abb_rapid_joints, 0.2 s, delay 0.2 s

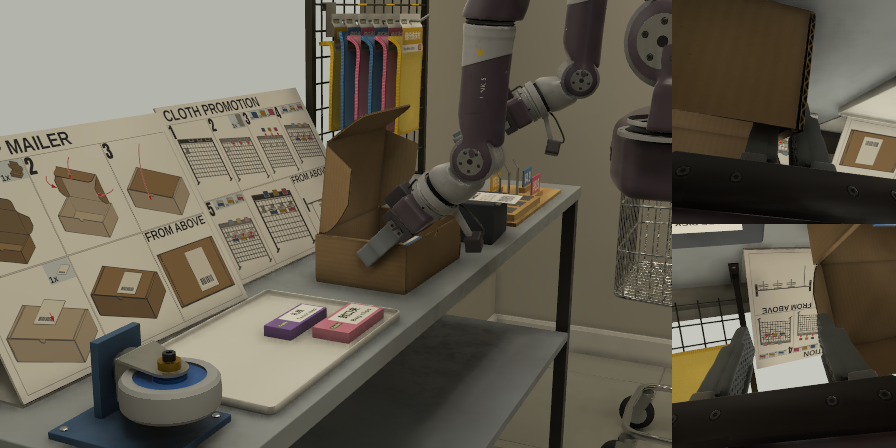R joints 26 9 59 108 -48 -57 4, 459 -228 185, 81 30 -50, -34 94 1, 60. L joints -17 24 69 83 17 -42 -1, 483 105 57, 71 -1 -70, 1 100 -1, 16. Torso joints 756. Base. Camera -54 1307 415, 43 -87 -23, -90 -44 0
T_ROB_R: MoveAbsJ [26.1,8.9,58.5,108.0,-48.3,-57.1,4.5], vmax, fine, tool0;
T_ROB_R: g_MoveTo 60.4;
T_ROB_L: MoveAbsJ [-17.1,24.1,68.6,83.4,17.3,-41.9,-0.7], vmax, fine, tool0;
T_ROB_L: g_MoveTo 15.5;
Set_torso [755.9];
Set_base [0.0,0.0,0.0];

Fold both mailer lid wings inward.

T_ROB_R: MoveAbsJ [26.1,8.9,58.5,108.1,-48.3,-57.1,4.5], vmax, fine, tool0;
T_ROB_L: MoveAbsJ [-17.3,23.8,68.4,83.8,17.8,-41.6,-1.1], vmax, fine, tool0;
T_ROB_L: g_MoveTo 34.3;
